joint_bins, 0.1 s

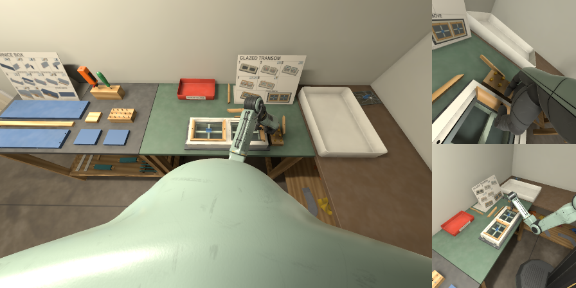R joints 19 21 97 -34 -103 60, 571 -284 72, 2 3 -100, -3 -100 -3, 14, tips 22 33 129, 23 80 131, 8 52 89, -13 49 79. Torso joints 667. Base. Head 0 62. Camera 95 0 788, 47 0 -88, 0 -100 0

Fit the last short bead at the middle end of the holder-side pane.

131 132 123 129 130 128 34 128 128 128 128 128 128 128 128 128 128 128 128 128 128 128 128 128 128
